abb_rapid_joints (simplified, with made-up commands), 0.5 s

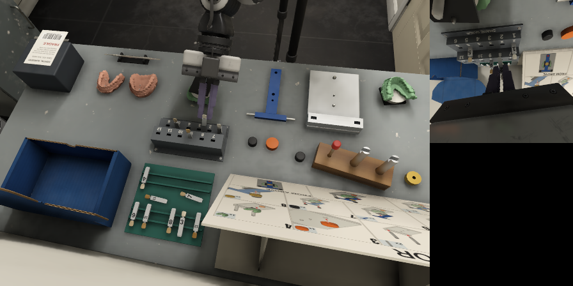R joints -43 108 105 138 143 65 69, 703 -171 86, 73 -21 -64, 16 98 -14, 8. Torso joints 648. Base. Camera 1018 -112 609, -42 -7 -90, 2 100 -9
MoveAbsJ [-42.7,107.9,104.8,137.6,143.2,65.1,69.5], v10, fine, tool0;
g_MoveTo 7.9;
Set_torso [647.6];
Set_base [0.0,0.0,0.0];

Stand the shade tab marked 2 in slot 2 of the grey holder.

MoveAbsJ [-39.6,105.9,110.4,138.6,151.4,71.5,71.9], v50, fine, tool0;
g_MoveTo 0.3;
